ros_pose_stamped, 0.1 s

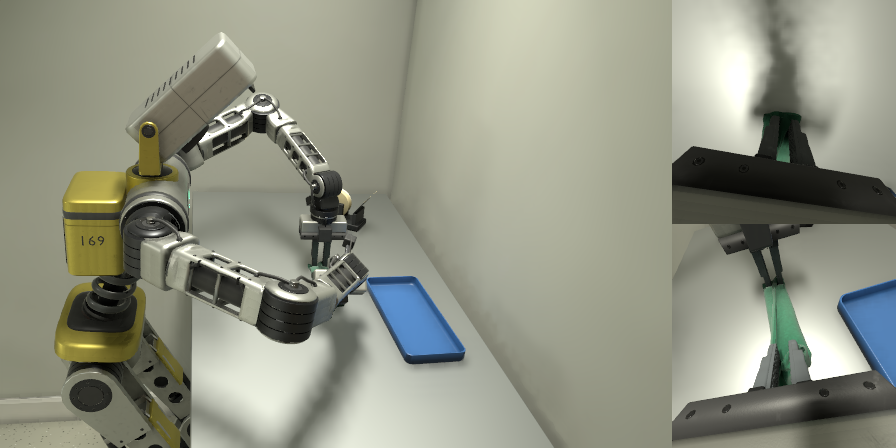R 426 -24 36, 1 77 -64, 100 -2 0, 15. L 429 147 17, 0 0 -100, 100 -2 0, 15. Base. Camera 135 -1322 795, 20 89 -41, 98 -18 9
right_pose: {position: {x: 0.4264, y: -0.0245, z: 0.0362}, orientation: {x: -0.646, y: -0.635, z: -0.301, w: 0.297}}
right_gripper: {position: 0.0147}
left_pose: {position: {x: 0.4291, y: 0.1473, z: 0.0165}, orientation: {x: -0.714, y: -0.701, z: -0.003, w: 0.000}}
left_gripper: {position: 0.0148}
base: {forward: 0.0000, left: 0.0000, turn_left: 0.000}

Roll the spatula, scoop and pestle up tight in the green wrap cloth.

right_pose: {position: {x: 0.4285, y: -0.0243, z: 0.0330}, orientation: {x: -0.646, y: -0.635, z: -0.301, w: 0.297}}
left_pose: {position: {x: 0.4292, y: 0.1470, z: 0.0164}, orientation: {x: -0.714, y: -0.700, z: -0.003, w: 0.000}}
base: {forward: -0.0001, left: 0.0000, turn_left: 0.000}
